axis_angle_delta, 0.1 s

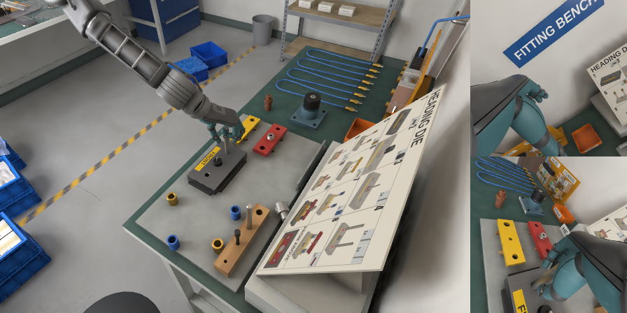R 208 -340 96, 2 1 -100, 72 70 2, 28, tips 15 25 124, 24 68 125, 6 69 125, -10 40 66. L 456 -57 496, 0 0 -100, -100 0 0, 96, tips 15 12 123, 21 -106 124, 4 -106 125, -13 -107 122. Camera 571 -803 658, -39 55 -74, 83 56 -3

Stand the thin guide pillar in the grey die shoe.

right position: 0.1 -0.1 3.4; gripper: 2.9; thumb: 0.0 -0.1 0.0; index: 0.0 0.1 0.0; middle: 0.0 0.0 0.0; ring: 0.0 0.0 0.0
left position: 0.0 0.0 0.0
